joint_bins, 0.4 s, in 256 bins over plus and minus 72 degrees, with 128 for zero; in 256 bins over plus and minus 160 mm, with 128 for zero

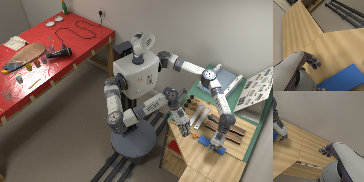R joints 102 30 -74 104 -110 98 -110, 551 -73 1160, 0 0 -100, 100 0 0, 96, tips 15 -12 123, 21 106 124, 4 106 125, -13 107 122, -28 104 102. L joints 90 24 -103 54 118 -60 -49, 683 141 908, -5 16 -99, -33 93 17, 59, tips 14 -10 125, 23 -84 126, 6 -84 126, -10 -40 66, -21 -39 60. Torso joints 680. Base. Camera 994 -742 2296, -53 41 -74, 61 80 1

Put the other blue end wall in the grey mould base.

128 128 128 128 128 128 128 255 128 128 128 128 128 128 128 128 128 128 128 128 128 128 128 129 126 125 127 124 123 128 167 128 128 128 128 128 128 128 128 128 128 128 128 128 128 128 128 128 128 128
